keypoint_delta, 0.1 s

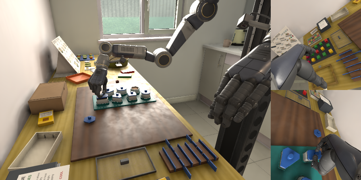R -167 358 722, 0 100 0, -27 0 -96, 3, tips 17 34 106, 18 58 108, 6 45 63, -10 42 57, -22 42 52. L 211 179 300, 0 100 0, 92 0 40, 96, tips 15 12 123, 21 -106 124, 4 -106 125, -13 -107 122, -28 -104 102. Base. Camera 1278, 0 41 91, 100 1 0

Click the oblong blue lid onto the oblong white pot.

R500508499499500496501500505t500504498i501495497m500500500r500500500l500500500 B500500500
